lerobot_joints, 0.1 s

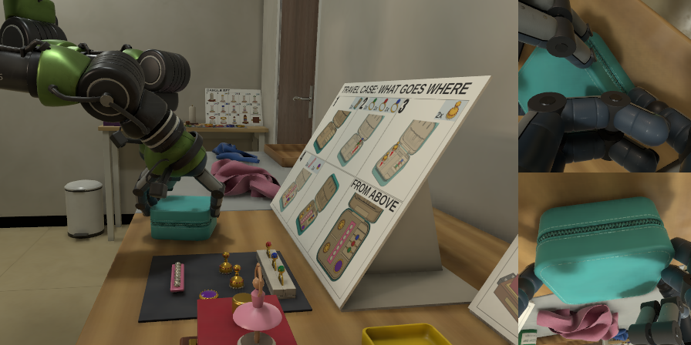R joints -16 -4 87 22 -40 -165, 466 -5 851, -7 53 -85, -100 -3 6, 91, tips 0 -54 145, 12 55 147, -12 53 147. L joints -21 -4 91 1 -99 -28, 422 40 846, 26 -44 -86, -61 62 -50, 0, tips 0 27 145, 12 22 98, -12 22 97. Torso joints 762. Base. Camera 633 -632 1040, -6 98 -20, 100 7 3
{"right_j1.pos": -16.2, "right_j2.pos": -4.5, "right_j3.pos": 86.8, "right_j4.pos": 22.4, "right_j5.pos": -39.6, "right_j6.pos": -164.6, "right_grip.pos": 72, "right_thumb_x.pos": 0.0, "right_thumb_y.pos": -54.4, "right_thumb_z.pos": 144.9, "right_index_x.pos": 11.5, "right_index_y.pos": 55.2, "right_index_z.pos": 146.6, "right_middle_x.pos": -11.5, "right_middle_y.pos": 52.8, "right_middle_z.pos": 146.7, "left_j1.pos": -21.1, "left_j2.pos": -4.1, "left_j3.pos": 91.5, "left_j4.pos": 0.9, "left_j5.pos": -99.1, "left_j6.pos": -28.3, "left_grip.pos": 0, "left_thumb_x.pos": 0.0, "left_thumb_y.pos": 26.5, "left_thumb_z.pos": 145.3, "left_index_x.pos": 11.5, "left_index_y.pos": 21.7, "left_index_z.pos": 97.5, "left_middle_x.pos": -11.5, "left_middle_y.pos": 21.6, "left_middle_z.pos": 97.0, "t1.pos": 762.1, "forward.pos": 0.0, "left.pos": 0.0, "turn_left.pos": 0.0}

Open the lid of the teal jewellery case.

{"right_j1.pos": -16.2, "right_j2.pos": -4.5, "right_j3.pos": 86.8, "right_j4.pos": 22.6, "right_j5.pos": -39.8, "right_j6.pos": -165.1, "right_grip.pos": 61, "right_thumb_x.pos": 0.0, "right_thumb_y.pos": -24.4, "right_thumb_z.pos": 142.5, "right_index_x.pos": 11.5, "right_index_y.pos": 27.7, "right_index_z.pos": 145.5, "right_middle_x.pos": -11.5, "right_middle_y.pos": 30.3, "right_middle_z.pos": 146.0, "left_j1.pos": -23.9, "left_j2.pos": -2.3, "left_j3.pos": 90.2, "left_j4.pos": -8.9, "left_j5.pos": -100.3, "left_j6.pos": -34.7, "left_grip.pos": 0, "left_thumb_x.pos": 0.0, "left_thumb_y.pos": 25.7, "left_thumb_z.pos": 145.0, "left_index_x.pos": 11.5, "left_index_y.pos": 21.6, "left_index_z.pos": 97.9, "left_middle_x.pos": -11.5, "left_middle_y.pos": 21.5, "left_middle_z.pos": 97.7, "t1.pos": 762.1, "forward.pos": 0.1, "left.pos": 0.1, "turn_left.pos": 0.0}
